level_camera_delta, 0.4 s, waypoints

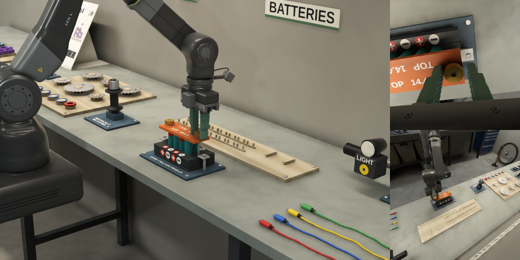R 14 585 1621, -1 100 0, 56 0 -83, 33. Camera 693, 0 34 94, 100 -1 0

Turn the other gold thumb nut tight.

R500500501500466499500
